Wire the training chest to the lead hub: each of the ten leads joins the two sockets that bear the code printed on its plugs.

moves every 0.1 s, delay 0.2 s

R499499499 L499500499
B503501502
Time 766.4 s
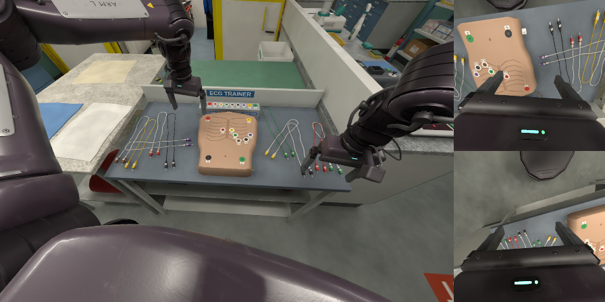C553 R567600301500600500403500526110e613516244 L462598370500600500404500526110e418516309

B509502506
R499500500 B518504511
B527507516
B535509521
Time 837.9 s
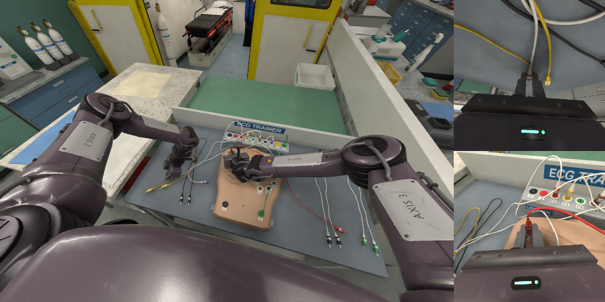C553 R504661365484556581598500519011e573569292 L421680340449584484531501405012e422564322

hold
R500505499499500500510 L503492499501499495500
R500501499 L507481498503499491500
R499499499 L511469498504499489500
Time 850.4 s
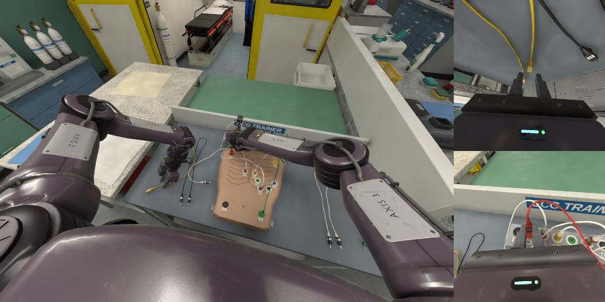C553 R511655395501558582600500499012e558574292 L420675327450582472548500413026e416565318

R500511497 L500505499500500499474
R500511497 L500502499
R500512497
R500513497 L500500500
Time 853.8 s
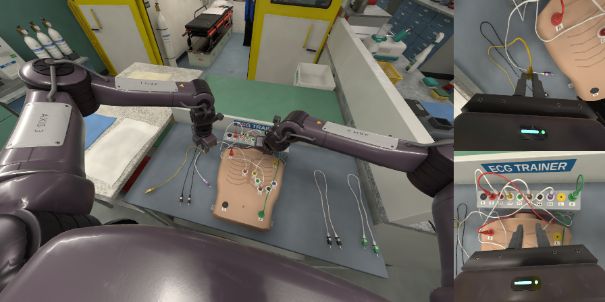C553 R543643356500587549599508486026e600560278 L478640355496599510565510425012e419544320

R534506466489502502500 L548493498508498492500
R533506466489502502500e520496478 L548495495508497491500
R533506466489503502500e519494478 L548497492508497491500
R533506466489503502500 L548497490508497492500
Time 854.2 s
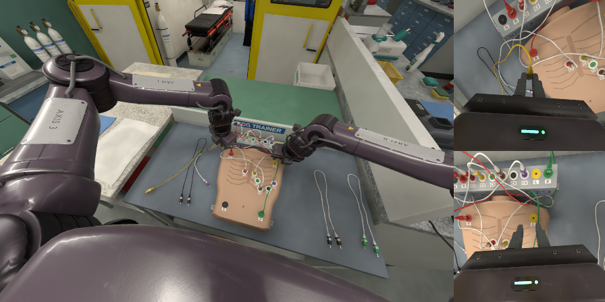C553 R559646341498594534598509481026e610559267 L500637356507597522569511429012e427544323

R534506466489502502500 L548497490508498492500
R534506466489502502500 L548497490508498491500
R534506466489503502500 L547497489508497491500
R533505467490503503500 L547497490508497492500
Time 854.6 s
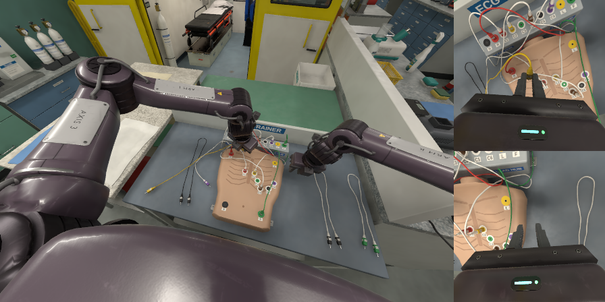C553 R574648326496598518597509476026e618557256 L522636351518592534573510433012e439547325

R533505466490502503500 L548497491508498492500e538506499
R534506466489502502500 L548497494508498491500e537504497
R534506467489503502500 L546499504508497491500e535508495
R533506467489503502500 L543500515508497492500
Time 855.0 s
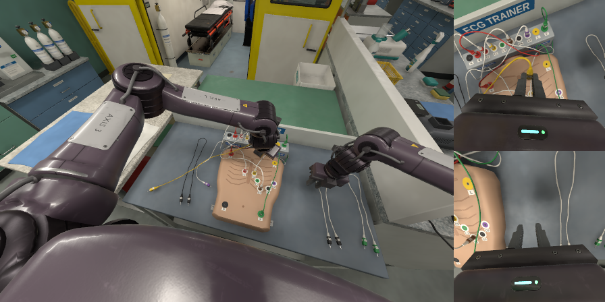C553 R589651312492600503595509471026e622557246 L544635348528585545577508437012e454550324

R532507467489502502500 L535500527508498492500
R532509466490502502500e503499490 L526500538508498491500
R532511467490503502500e502496496 L517501545508497491500
R532512468489503502500e499497501 L512504546508497491500
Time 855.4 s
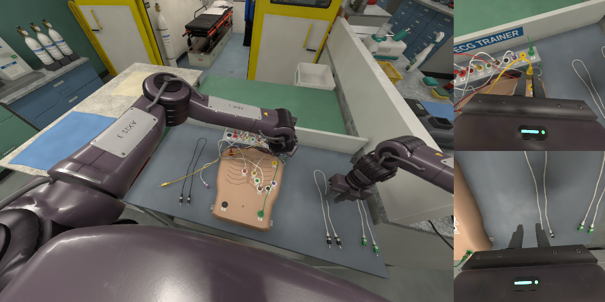C553 R604655297488598487594507466026e624557239 L560635359535575556581506441012e465554322

R532515468489502502500 L508514543508498492500
R532517468490502502500 L506523535508498492500
R531518469490502502500 L503528522507498493500
R530519470490502502500 L500528510506499494500
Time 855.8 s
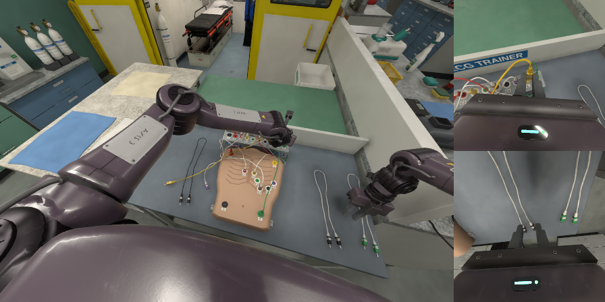C553 R619662282483594472592505461026e624557239 L566641378541563566584502446012e469561320

R527518471489502502500 L498521503
R524515474489503502500 L497513500501500499500
R518511481491502501500 L497506499
R512507487493501501500
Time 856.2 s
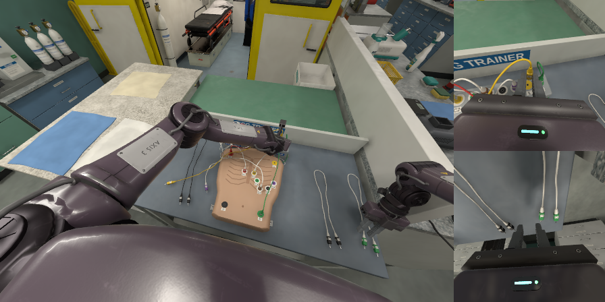C553 R632670270478588458590502457026e621563247 L567651380544557569585500447012e471569318

R505503493
hold
hold
hold
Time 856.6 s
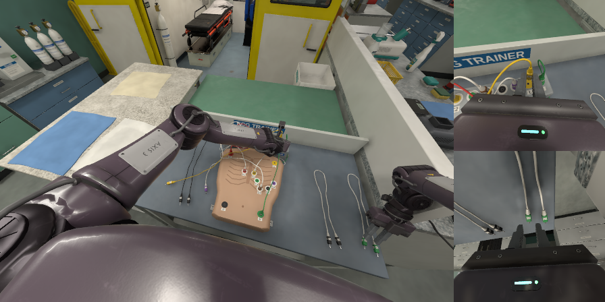C553 R636672267476585453590501456026e618567252 L566652380544557569584500446012e471569317

hold
hold
R497498499
R496498499 L498498498
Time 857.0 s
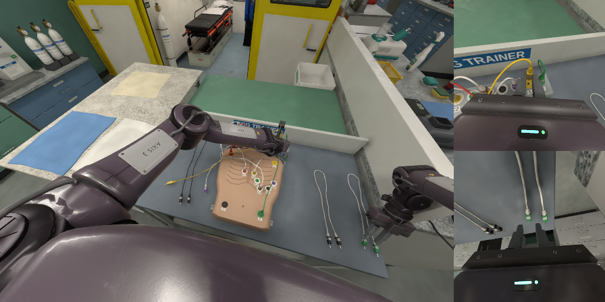C553 R636672267476585453590500456026e618567252 L566651380544558569584500446012e471569318

hold
hold
hold
hold
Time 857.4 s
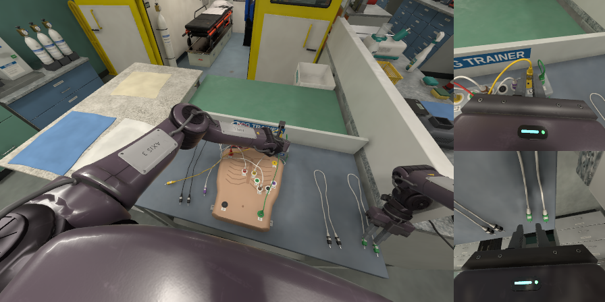C553 R635672267476585453590500456026e618567252 L566651380544557569584500447012e471569318

hold
L498499498
hold
hold
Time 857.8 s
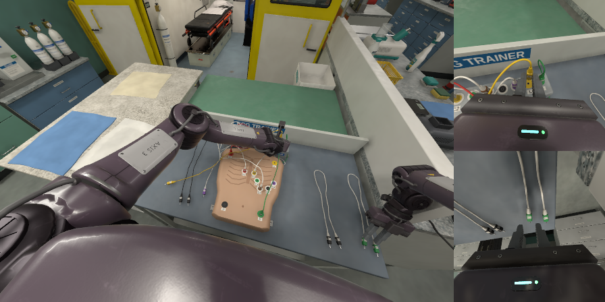C553 R635672267476585453590500456026e618567252 L566651380544558569584500446012e471569318

hold
hold
hold
hold
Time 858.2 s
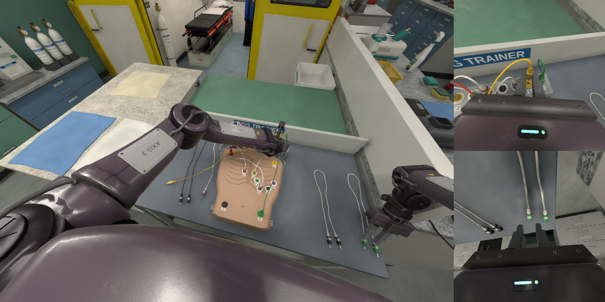C553 R635672267476585453590500456026e618567252 L566651380544558569584500446012e471569318

hold
hold
hold
hold
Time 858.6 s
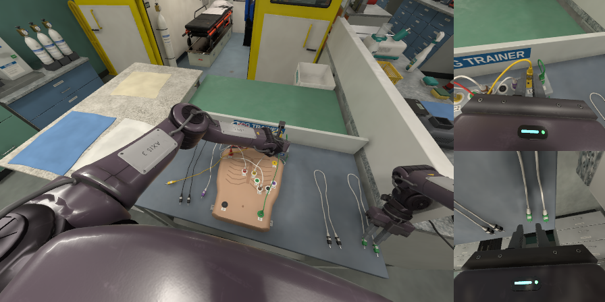C553 R635672267476585453590500456026e618567252 L566651380544558569584500446012e471569318

R498506498 L499507500
R498514497500499500500 L499515500
R498515497 L499514499
R498513498 L499510499
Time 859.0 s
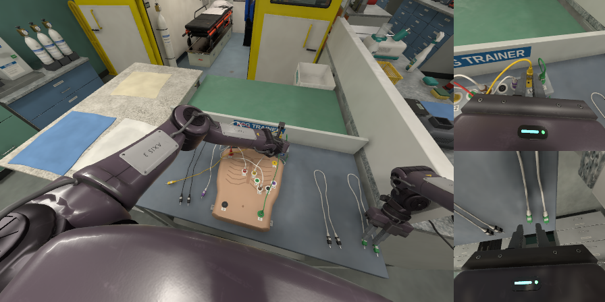C553 R635675267476585452590501457026e617569253 L566655380544558569584500446012e472571317

R498509498500500499500 L498508499
R499505499500500499474 L498512499
L499513500
L499512500
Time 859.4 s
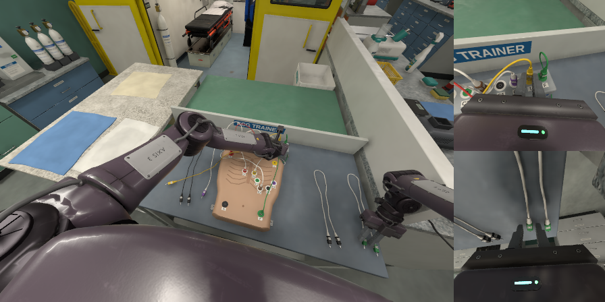C553 R635680267477585452590500457026e616573256 L567659380544557569584500446012e474575316

L499514500
L499514500e504513492
hold
hold
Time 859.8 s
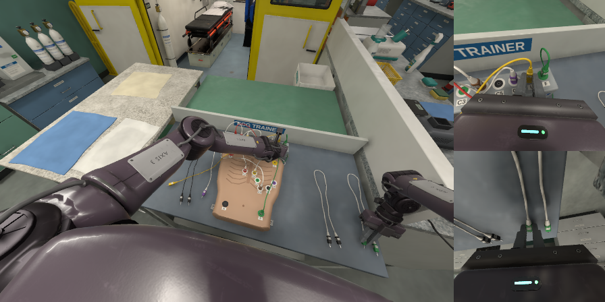C553 R636680267477585452590500457012e616573257 L567660381544556570585500447012e475577315

hold
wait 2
R501500502
hold
hold
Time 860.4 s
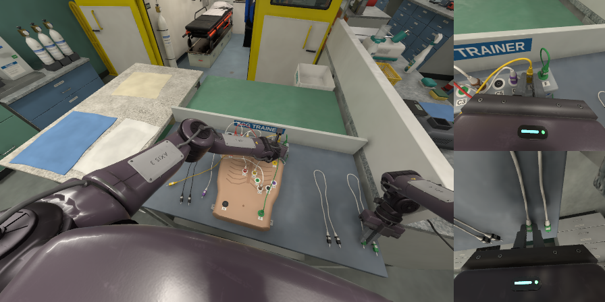C553 R636680268477585452590500457012e615574258 L567660381544555571585500447012e475578315

hold
R497491502504497502500 L499506500498500501510
R493480504509493504500 L499501500
R489470506512491505500 L499500500
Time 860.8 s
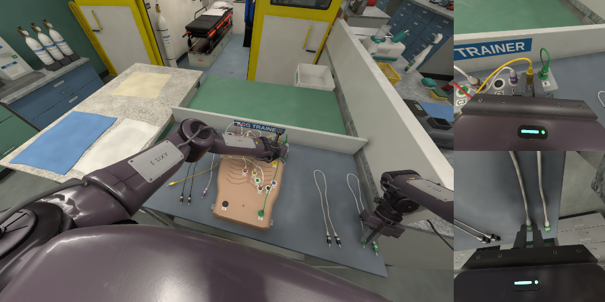C553 R636680268477585453591501457012e617572255 L567660381544555571585500447012e474578315

R485464507513490506500
R481462508513489506500 L498499498
R477463510513489506500 L495496494499500501500
R473466512513489506500 L490491489494498502500
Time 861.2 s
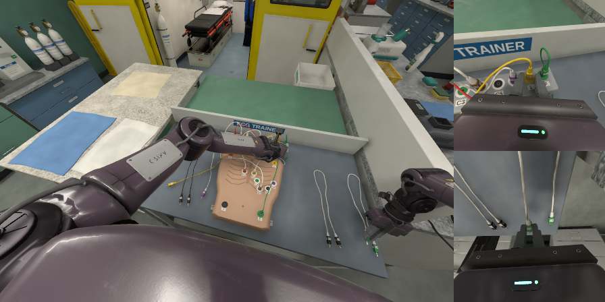C553 R630667270476591466595514472012e625559235 L566661380544557570585500447022e473577315

R471470514513489506500 L487485484489497502500
R468474516513489506500 L482477482486496503500
R466478518513489506500 L477471481485495504500
R465481519513489506500 L471468480484494504500
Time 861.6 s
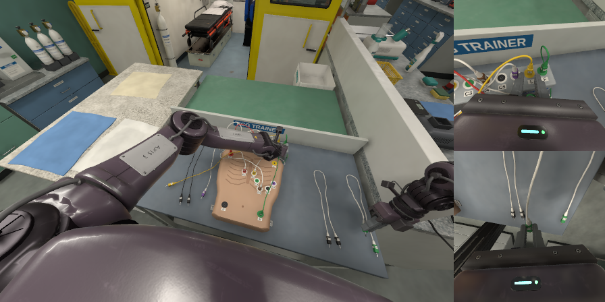C553 R619652276473594481596526493012e626555223 L562656375540566564586497450022e466571319

R464482519513490506500 L466472479483494504515
R464483519514490506500 L461482477483495504500
R464484519514489506500 L457493475483495504500
R463486519513489506500 L456502474483494504500
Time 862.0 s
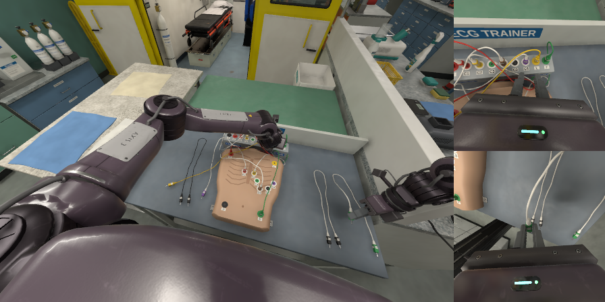C553 R604644285467594495593533515012e626554218 L550644366531581549591491459022e453564324

R463488520513489506500 L457508474483494504500
R463489521514489506500e500497503 L457510474483495504500e479502500
R462491520514490506500 L456511473483495505500e478502499
R462492520513490506500 L456510473484494505500e477503498
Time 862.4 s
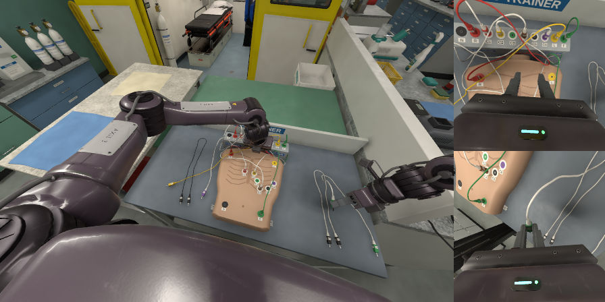C553 R589638294459591508585536538012e627553218 L531645355523593529594487469037e442565324

R462494520513489506500 L457511473483494504500e477505497
R462496521514489506500 L457511474483495504500e479502497
R462497521514490506500 L457511475483495504500e479495497
R461498521514490506500 L457512474483495504500e480491497
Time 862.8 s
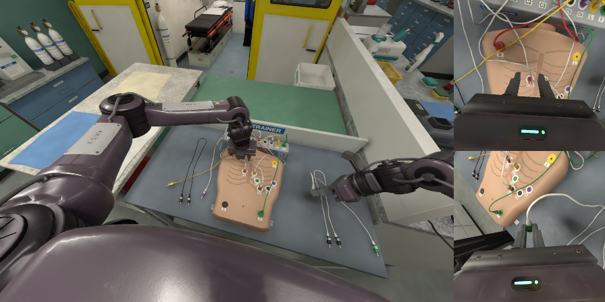C553 R572635304449584518574533558012e627553223 L513649344515599507597486480037e430566323

R462499521514489506500 L458514474483495504500e484487498
R462501521514489506500 L459517475484495504500e486492497
R462502521513490506500 L460519477484494504500e486503495
R462503521513490505500 L461523477483494504500
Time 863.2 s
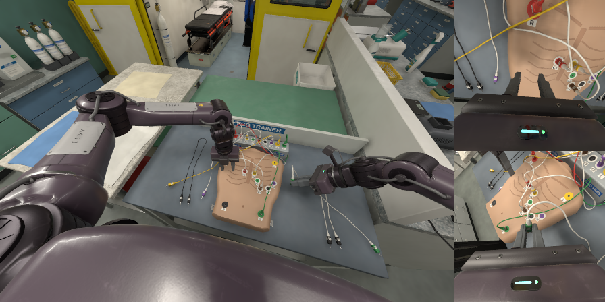C553 R556635314438574525560525576012e626555232 L494655333509598483599489491037e421561322

R463505520514489505500 L463525477483495504500
R468513518514489506500 L467524479484495504500e502508500
R473522514513490506500 L472522483485495504500e508506502
R483528508512492505500 L479516488487496503500
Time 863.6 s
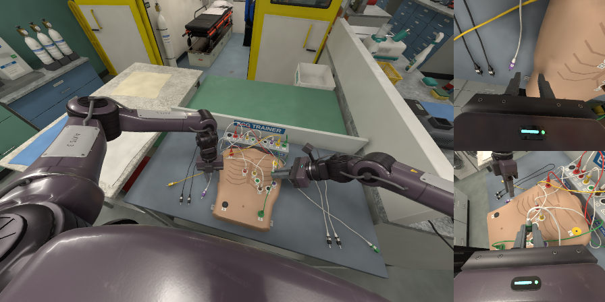C553 R539637323427563528544512589012e623561245 L478665323506591459600494502037e418566320

R492529503510493504500 L485512491489497503500
R498522500 L492506495494498502500
R499514499501499500500
R499507498
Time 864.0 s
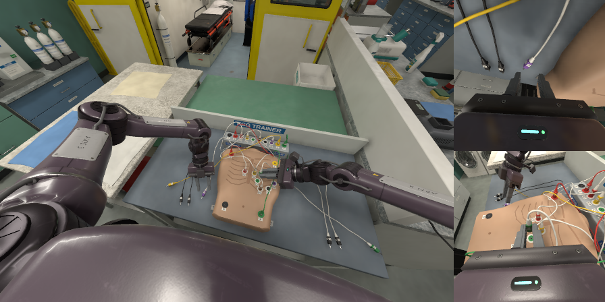C553 R533649326420553528533500595012e619569251 L470672318505582443600500508037e421569320

hold
hold
hold
hold
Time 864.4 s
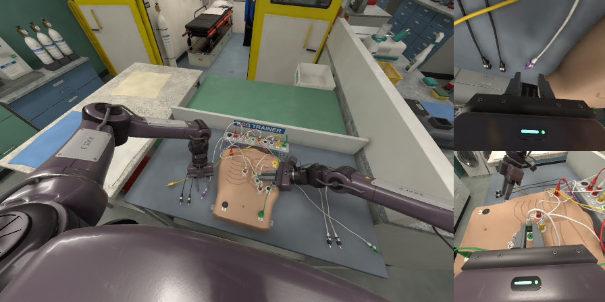C553 R533652326420553528533500595012e619570251 L470672318504582443600500509037e421569320

hold
hold
R498499499
hold
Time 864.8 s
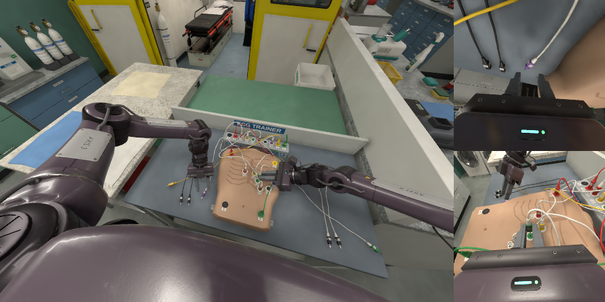C553 R533652326420553527533500595012e619569251 L470672318504582443600500508037e421569320

hold
R499500499
R499505499 L499504499500501499500
R498512499 L498511498500503499500
R497515499 L498516498500503500500
R498513499 L498515498
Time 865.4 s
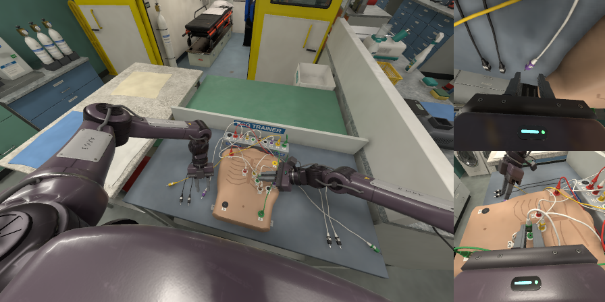C553 R533654326420553527532500595012e618571252 L470674318504582443600500506037e423571320

R499511499 L498512498
R499510499 L499507499
R498510499 L499504500500500500463
R498511499
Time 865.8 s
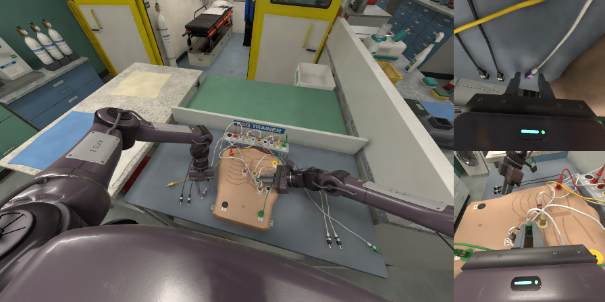C553 R533659327420553528532500595012e617573253 L470680318503582443600500505037e425574320

R498512499
R498513499 L499500500
R498512499
hold
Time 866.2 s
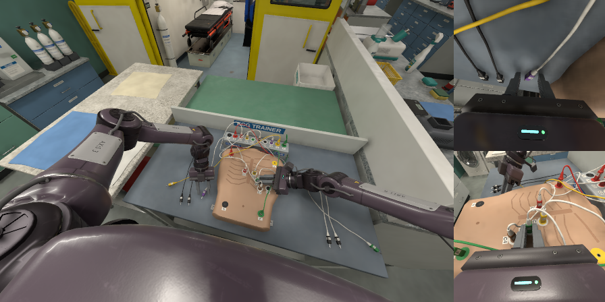C553 R533661327419551528532500595012e616575254 L470680319503582443600500505023e426574321

hold
hold
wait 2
R498506499499501498510 L501491501505502498500
R498501499 L504480501511504497500
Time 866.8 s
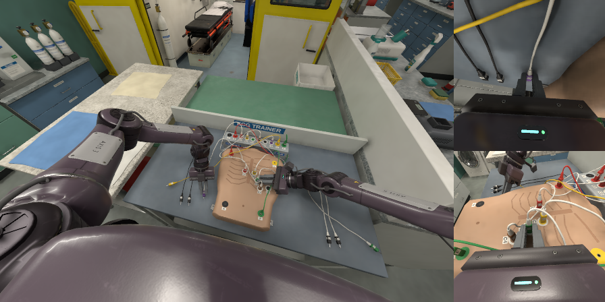C553 R533661327419551528532500595012e616575255 L470680319503582443600500505012e426574321

R498500499 L507470500514505496500
L510465499515506495500
R500499498 L514463500515506494500
R504498497499500499500 L517464500515506495500
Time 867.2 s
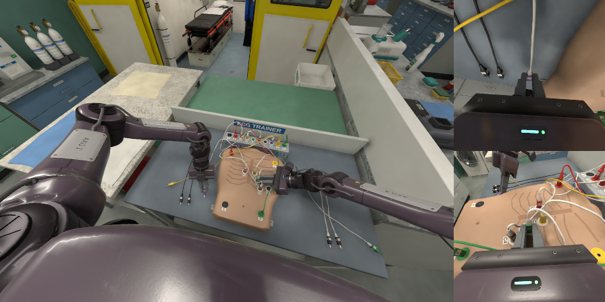C553 R533660326419552528533500594018e616574253 L472670318504590457600495498012e414565318

R512493495497501495500e505486498 L521466500516506495500e494481499
R518487493495502491500 L525468500516506495500
R522478490493503489500 L529471501515505495500
R525472485492504487500 L531474501515505495500
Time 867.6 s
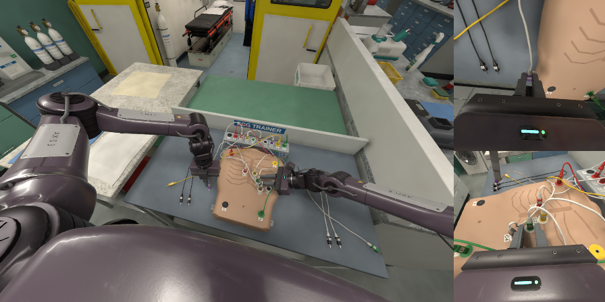C553 R537659325423557527534502594022e619569251 L481655319508598480599489487012e409557317

R529469483491504486500 L533477501516506495500
R532471480491503487504 L534479501516506495500
R536479477491503487500 L535482502516506494500
R539489475491504486500 L537484502516506494500e529491510
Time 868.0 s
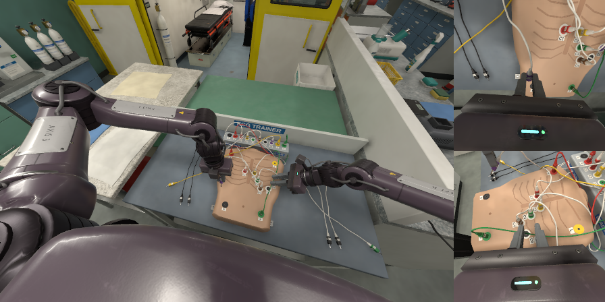C553 R549647319437574523540506591022e624557242 L496644320515599502596486476012e416553320

R541498474491504486500 L538486502516506495500
R542505474491504487500 L538489502516506495500
R541508474490503487500e503493491 L539492502516506495500
R541508474490503486500e501494494 L539496502516506495500
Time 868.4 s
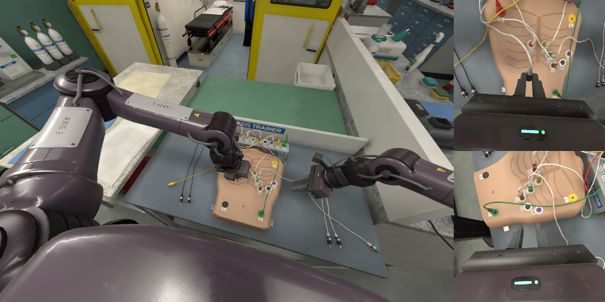C553 R567643308454588516547509588026e626552232 L513636321524594524592486463012e430550324

R541508474491504486500e500497493 L539498502516506494500
R541509473491504487500e501497493 L539500502516505494500
R541509473491504486500 L539503501516506495500
R542509474491503486500 L539506501516506495500
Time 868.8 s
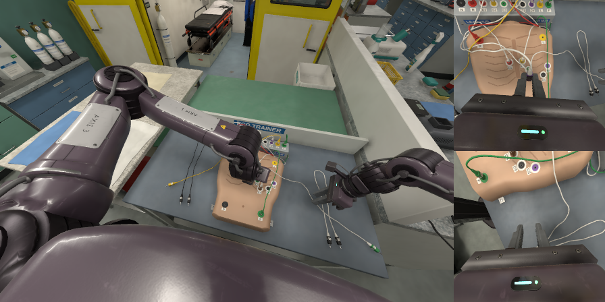C553 R585647296473596505554511583026e626551228 L531635322534583543587489452012e447551325

R541509474491503486500 L534515502516506494500
R540509474491504486500 L526523501516506495500
R540511475491504486500 L515528500514505496500
R540513475491504487500 L506528500510504496500
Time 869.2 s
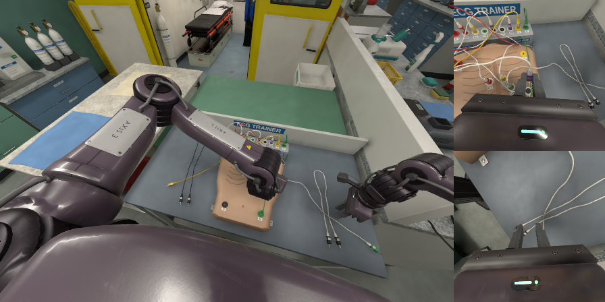C553 R604652285493599492561510579026e626551226 L547641323545568559582496443012e462557323

R539516475491504487500 L500522500506503497500
R537518475491504486500e498503513 L498513500
R536521477491503486500e498504519 L498506500
R535522478492503486500e496506521 L498502499
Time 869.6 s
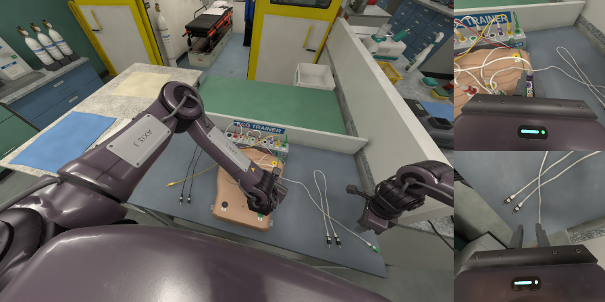C553 R622658274512597478568508573026e626553229 L550651323551557565579500438012e470557320

R532522480492504486500 Le502500500
R527520482492504487500
R520515487493503489500
R513510491494502491500
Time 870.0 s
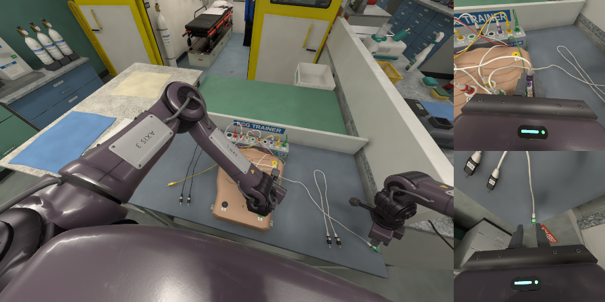C553 R637668264530588464573503569026e624556239 L550652323551557565579500438012e470557320

R505504495497501494500
hold
R499499499
R499499499
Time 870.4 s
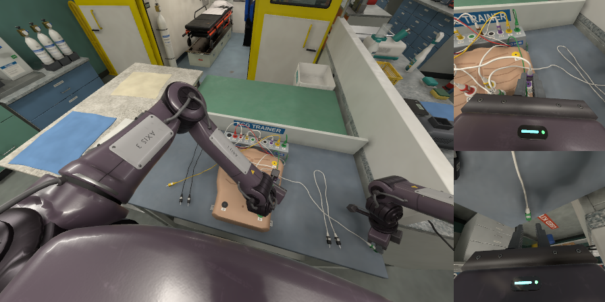C553 R643672261538582457575500566026e622559245 L550652323551557565579500438012e470557320

L498500500
L494504500
L490507500
L489509500500500500500
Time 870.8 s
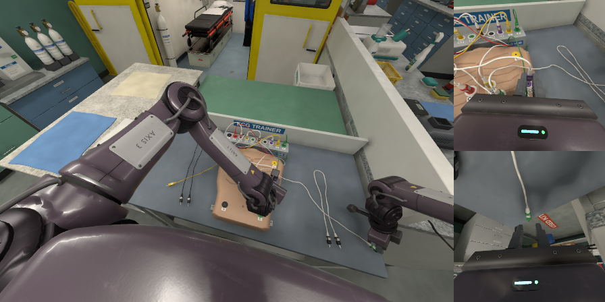C553 R643673261538582457575500566026e622559245 L550652323551557565579500438012e470557320

L490508500
L494505499
L499501497
L503500496
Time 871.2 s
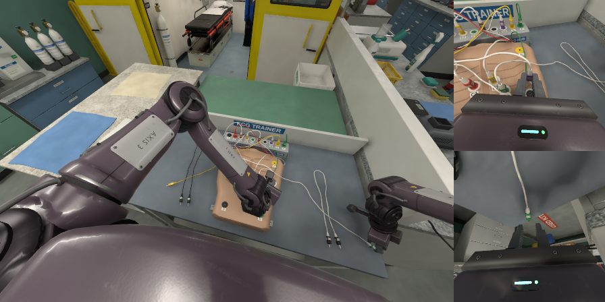C553 R643672261538582457575500566026e623559245 L546656323551557565579500438012e471557320

L507500493
L513500488
L518500485
L519500483
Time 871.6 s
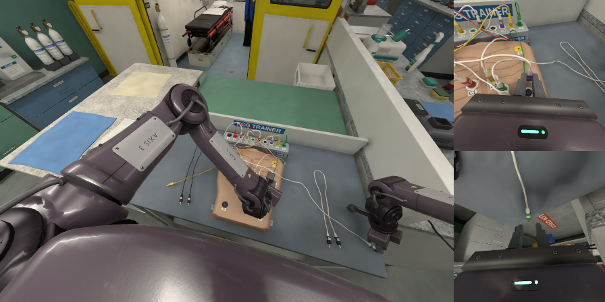C553 R643672261538582457575500566026e623559245 L549656321550557565579500439012e472560319

L517500484
L506498493
L494497504
L483494518
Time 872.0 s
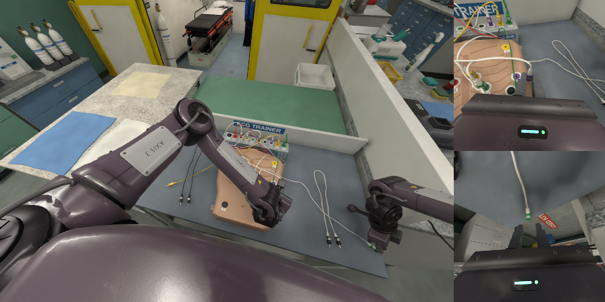C553 R643673261538582457575500566026e622559245 L556657315550558564579500438012e475566317

L479491525
L486490517
L497491505
L501494499e503498499
